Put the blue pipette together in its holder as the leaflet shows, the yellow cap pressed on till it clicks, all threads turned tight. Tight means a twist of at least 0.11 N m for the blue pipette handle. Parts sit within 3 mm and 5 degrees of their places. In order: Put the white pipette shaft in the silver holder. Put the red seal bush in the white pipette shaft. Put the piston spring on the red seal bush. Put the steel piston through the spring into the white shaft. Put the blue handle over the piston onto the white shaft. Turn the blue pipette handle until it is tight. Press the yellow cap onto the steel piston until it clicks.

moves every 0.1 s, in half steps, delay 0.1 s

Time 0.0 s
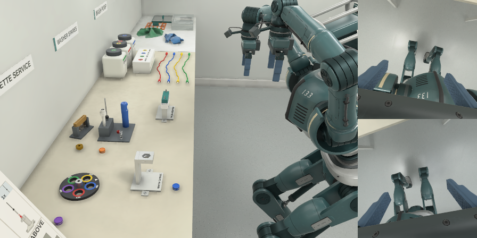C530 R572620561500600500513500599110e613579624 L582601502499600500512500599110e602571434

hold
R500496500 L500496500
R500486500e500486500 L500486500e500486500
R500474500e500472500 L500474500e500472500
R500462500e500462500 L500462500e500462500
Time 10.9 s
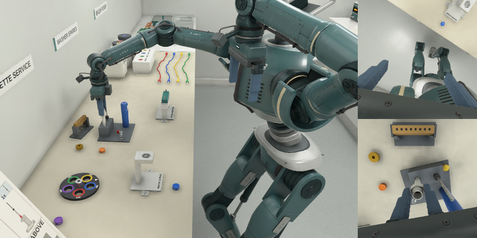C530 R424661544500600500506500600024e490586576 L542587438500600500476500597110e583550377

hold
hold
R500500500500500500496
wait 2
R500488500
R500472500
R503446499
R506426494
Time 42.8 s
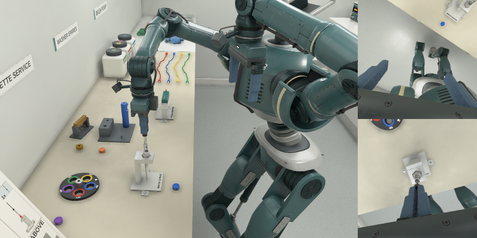C530 R476639467501600501515499599004e491568540 L542587438500600500476500597110e583551377

R500520500
R500512500
hold
hold
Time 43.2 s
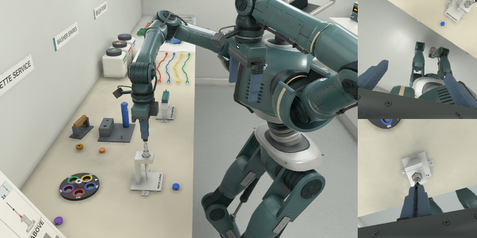C530 R476642467501600500515499599004e491569539 L542587438500600500476500597110e583551377

hold
R500502500
R500506500
R500510500
R500512500
R500518500
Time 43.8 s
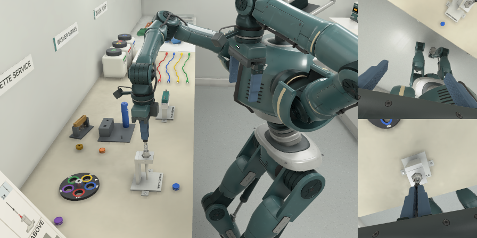C530 R476642467501600500515500599004e491570539 L543587438500600500476500597110e583551377

R500522500
R500526500
R500526500
R500526500
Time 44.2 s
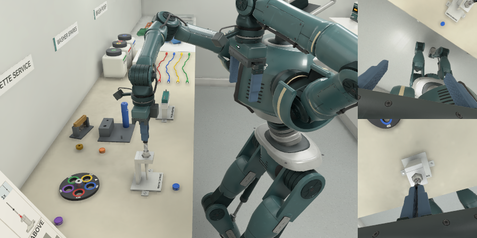C530 R476644467501600500515500599004e490571539 L543587438500600500476500597110e583551377

R502526501
R502522501
R502522501500500500500
hold
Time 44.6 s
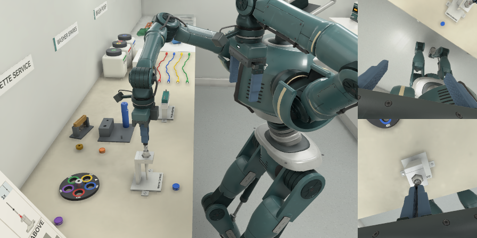C530 R476645467500600500515500599004e490571539 L543587438500600500476500597110e583551377

hold
R499514502
R499504502
hold
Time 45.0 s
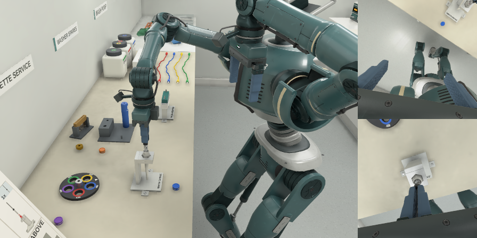C530 R476645467500600500515500599004e490571539 L543587438500600500476500597110e583551377

R502504501500498500516
hold
hold
hold
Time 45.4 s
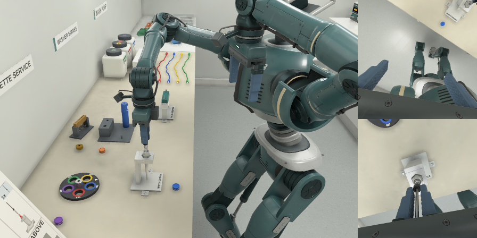C530 R476645467500600500514500599020e490571539 L542587438500600500476500597110e583551377

R500500500
R500488500e505486497
R498472499
R498442499500496500500
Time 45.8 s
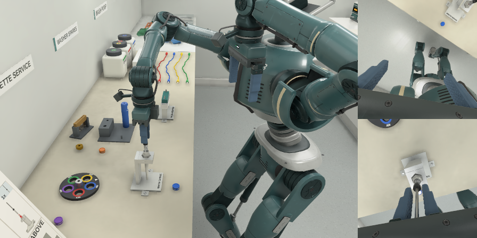C530 R476643467500600500514500599020e491569539 L542587438500600500476500597110e583551377

R499418502500494500500
R498402506500492500500
R495404515500492500526
R485440548500490500500
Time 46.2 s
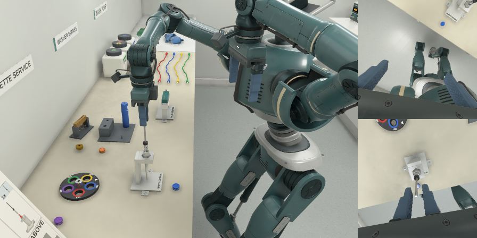C530 R475624469500600500509500600021e494562542 L542587438500600500476500597110e583551377

R471482583500490500500e502490574
R465512602500492500500
R467522603500492500500
R468526601500492500500
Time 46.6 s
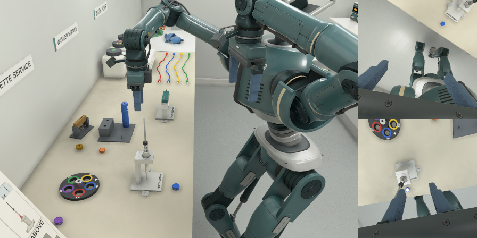C530 R469623488500600499502501600046e494562560 L542587438500600500476500597110e583551377

R468528601502492501500
R465528602502492501500e513518578
R466526600500492500500e517516573
R466524600500492500500
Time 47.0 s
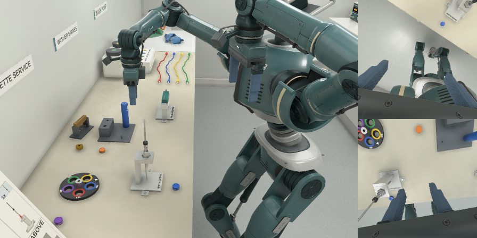C530 R461629510500600499496501600046e496566577 L542587438500600500476500597110e583551377

R467526603502492501500
R467526603502492501500
R468526601500492500500
R466526600500492500500e524522550
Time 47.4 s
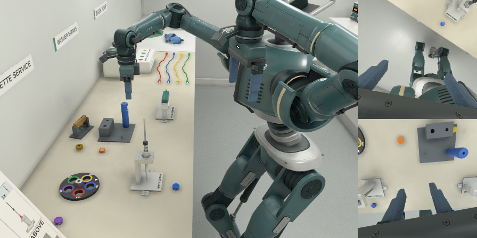C530 R454634532500600499490501599046e501573592 L542587438500600500476500597110e583551377

R466526600502492501500
R466524600502492501500
R469530597500492500500
R474546580500492500500
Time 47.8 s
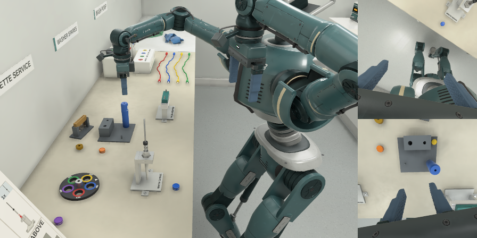C530 R447640553500600500484500599046e506578601 L542587438500600500476500597110e583551377

R482560555502494501500
R489554528502496501500
R496536507500496500500
R500518500
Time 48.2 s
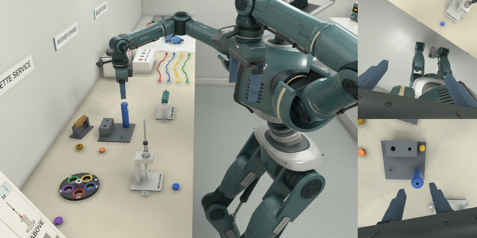C530 R444650561500600500480500598046e506583603 L542587438500600500476500597110e583551377

hold
hold
hold
R500508500
R502520501e497500497
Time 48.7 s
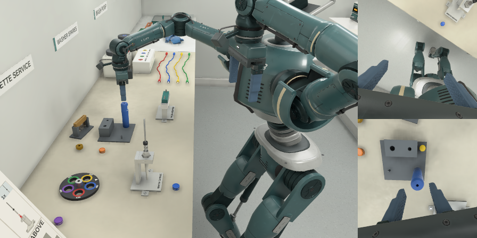C530 R444652561500600500479500598046e506583603 L542587438500600500476500597110e583551377

R504538501
R503548499
R502548501
R500540500
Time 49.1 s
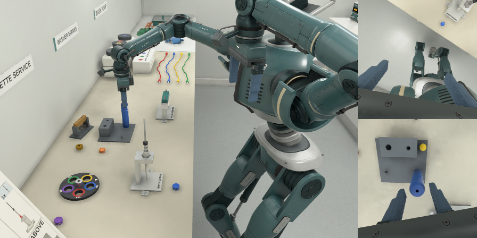C530 R445661561500600500480500598046e505586602 L542587438500600500476500597110e583551377

R500530500
R501520498
R500510500
hold
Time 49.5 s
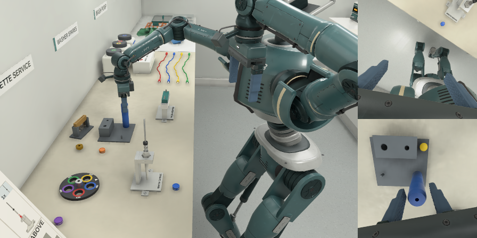C530 R445666561500600500480500598046e504587601 L542587438500600500476500597110e583551377

hold
R500498500500500500481
hold
hold
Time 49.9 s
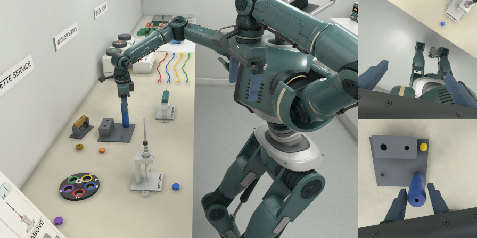C530 R445665561500600500480500598036e504587601 L542587438500600500476500597110e583551377

hold
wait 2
R501488498500500500497
R501472498500496500500
R502446494500492500497
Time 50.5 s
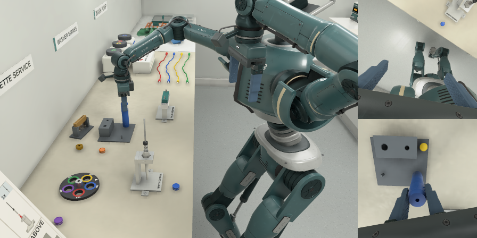C530 R445663560500600500479500598030e505587602 L542587438500600500476500597110e583551377

R504426489500490500500
R508412475500488500500e505464497
R513410458500488500500e501460490
R519418441502484501500e493464481
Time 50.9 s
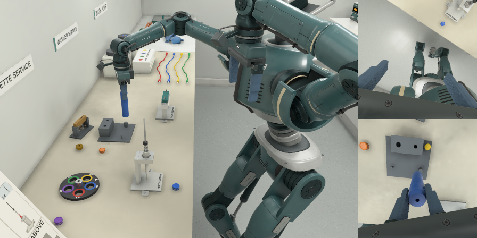C530 R446645555500600500471500596030e506580602 L542587438500600500476500597110e583551377

R523430428500480500500e488466473
R526442418500480500500
R529450410500482500500
R529454409501484498500
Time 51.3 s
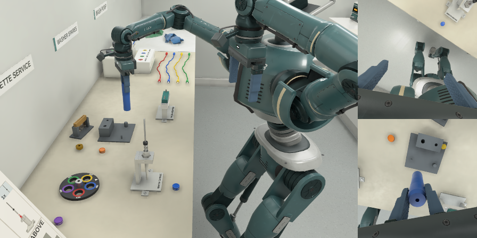C530 R452632538499600501457499590030e503573595 L542587438500600500476500597110e583551377

R529454409500484500500
R529456409500484500500
R529456409498484499500e481468441
R529456409498486499500e484466438
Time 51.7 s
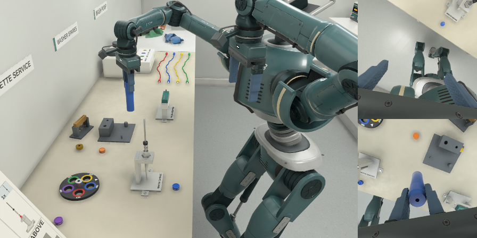C530 R459623519500600501447499585030e498567583 L542587438500600500476500597110e583551377

R529454409500486500500e486468432
R529454409500484500500e487472429
R529454410500484500500e492474428
R529456410500486500500e495476425
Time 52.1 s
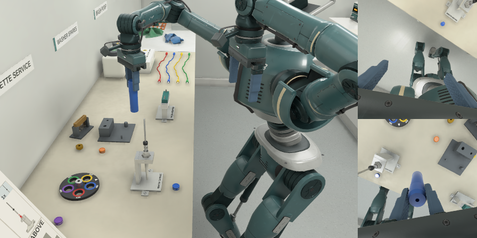C530 R465613499500600501438499578030e496561568 L542587438500600500476500597110e583551377

R529456409500486500500e498478422
R529454409498484499500e501478418
R529456410498484499500e505480418
R527458416500486500500
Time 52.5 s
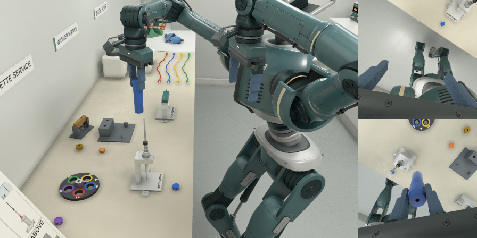C530 R472603480500600501429500571030e496556551 L542587438500600500476500597110e583550377

R524464426500488500500
R517474447500492500500
R510484468500494500500
R505492485
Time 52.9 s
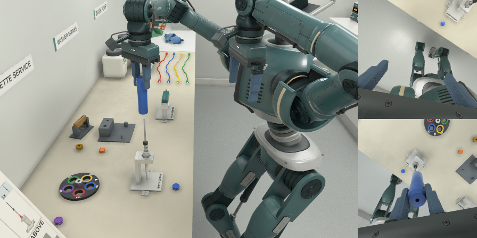C530 R476597468500600501425499566030e498554539 L542587438500600500476500597110e583551377

hold
hold
hold
R499512502498500499500
R499526502
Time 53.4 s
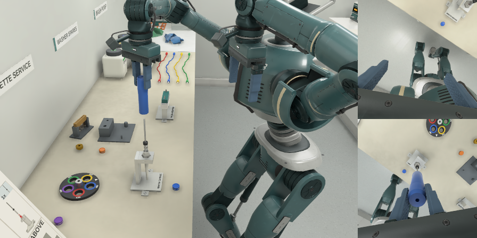C530 R476597467500600501424499565030e498555538 L542587438500600500476500597110e583551377

R499548502
R500566500
R500576500e487522508
R500576500
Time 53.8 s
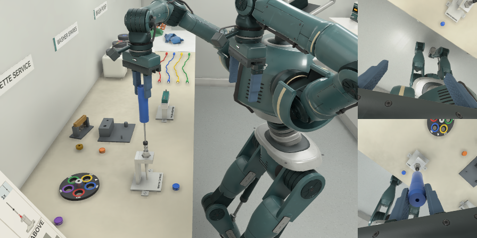C530 R476609467500600500424500565030e495559540 L542587438500600500476500597110e583551377

R500566500
R500554500
R500540500
R500528500
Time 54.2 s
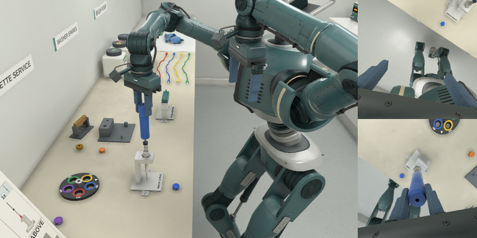C530 R476622467500600500424500565030e493564541 L542587438500600500476500597110e583551377

R500516500
hold
hold
hold
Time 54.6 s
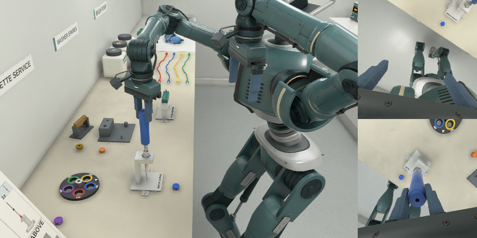C530 R476625467500600500424500565030e492565541 L542587438500600500476500597110e583551377

R500502500
R502506501
R502510501
R500510500
R500512500
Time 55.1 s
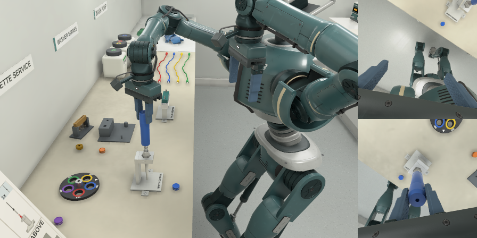C530 R476627467500600500424500565030e492566541 L542587438500600500476500597110e583551377

R500512500
R500512500
R500510500
R502510501
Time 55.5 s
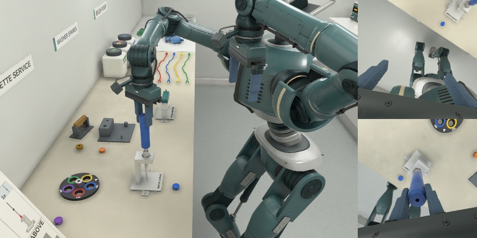C530 R476629467500600500424500565030e491567541 L542587438500600500476500597110e583551377

R502512501501500503500
R500512500
R500512500500500500500
R500512500
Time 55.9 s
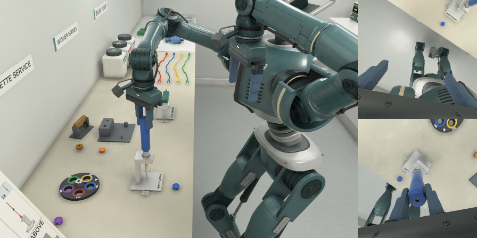C530 R476632467499600501424499565030e491568541 L542587438500600500476500597110e583551377

R500512500
R500510500
R500510500
R500512500
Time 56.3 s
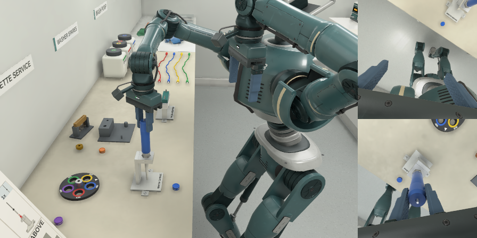C530 R476634467500600501424499566030e491569541 L542587438500600500476500597110e583551377

hold
R500500500
R500500500500500500497
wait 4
R500500500500504500500
R500500500500526500500
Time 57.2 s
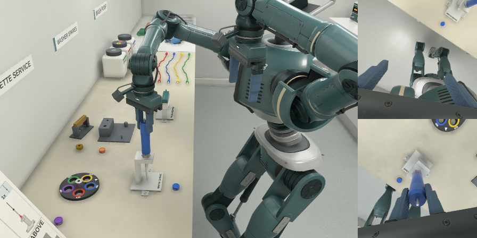C530 R476635467500600501425499566030e491569541 L542587438500600500476500597110e583551377

R500500500500552500500
R500500500500580500500
R500500500500602500500e508480494
R500500500500612500500
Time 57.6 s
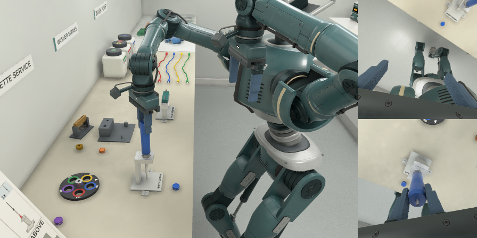C530 R476635467500600500461500592030e492567540 L542587438500600500476500597110e583551377

R500500500500612500500
R502500501500612500500e513476492
R502500501500612500500
R502500501500612500500
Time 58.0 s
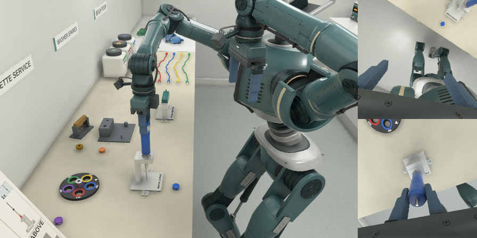C530 R476635467500600500541500591030e494562539 L542587438500600500476500597110e583551377

R500500500501612498500e514474488
R500500500501614498500
R502500501502614501500
R502500501502612501500
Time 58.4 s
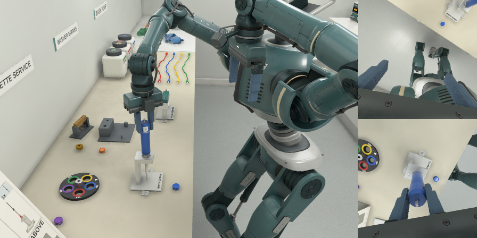C530 R476635467500600500595500531030e497557536 L542587438500600500476500597110e583550377

R502500501501612498500e522474484
R502500501501612498500
R502500501500612500500e514484488
R502500501500612500500e501498496
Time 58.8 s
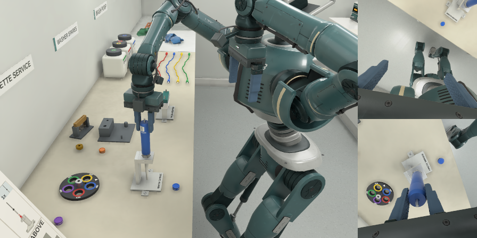C530 R476635467499600500587501451030e501552533 L542587438500600500476500597110e583551377

R500500500501612498500e498502499
R500500500501612498500e498502499
R500500500500612500500e500500500
R502500501500612500500e500500500
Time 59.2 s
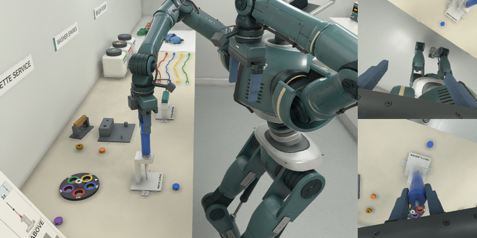C530 R476635467499600500524500403030e501552533 L542587438500600500476500597110e583551377

R500500500501614498500e501500498
R500500500501614498500e501500498
R500500500502612501500e501500498
R502500501502612501500e501500498
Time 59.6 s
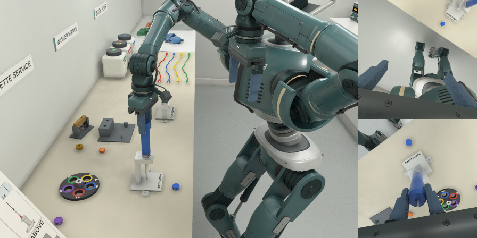C530 R476635467499600500444500417030e501552533 L542587438500600500476500597110e583550377

R502500501501608498500
R501500503501588498500
R502500501500562500510
R502500501502534501500
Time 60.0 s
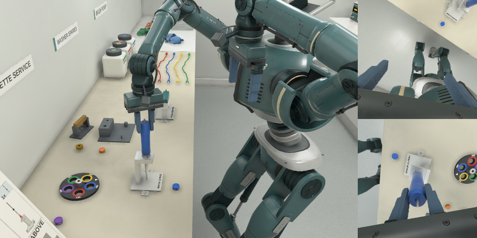C530 R476635467499600500404499473030e503550531 L542587438500600500476500597110e583551377

hold
hold
R500500500500494500500
R500500500500472500500
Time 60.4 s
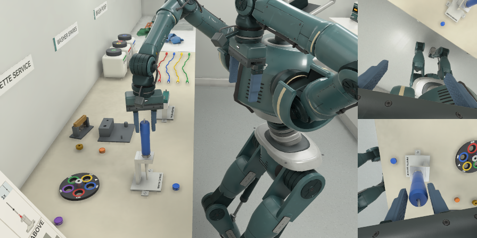C530 R476635467499600501402499482040e504549531 L542587438500600500476500597110e583551377

R500500500500444500500
R498500499498414499500
R500500500501394498500
R500500500500384500500
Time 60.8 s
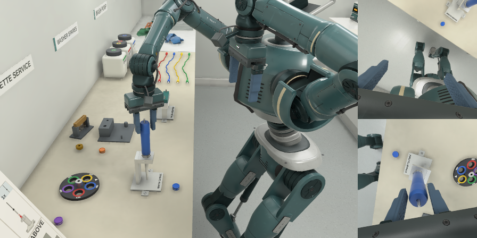C530 R476635467499600500421500438040e500553534 L542587438500600500476500597110e583551377

R500500500500382500500
R499500502500382500500
R498500499500382500500
R498500499500382500500
